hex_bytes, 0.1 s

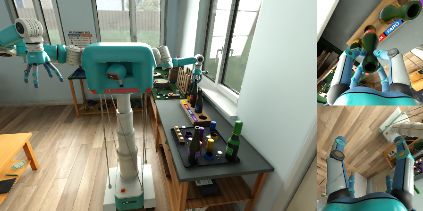R -510 244 744, 0 100 0, 99 0 14, 126, tips 0 -73 123, 72 0 123, 0 72 123, -72 0 123. L 357 499 1529, -1 100 1, 16 1 -99, 23, tips 0 19 121, 18 0 121, 0 -17 121, -18 0 121. Base. Camera 793, 1 44 90, 100 -2 0

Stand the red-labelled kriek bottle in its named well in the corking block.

8008008008008008000008008008008008008008008008008008008008178138137F18037F2EF1800800800800800800800800800800800800800800800
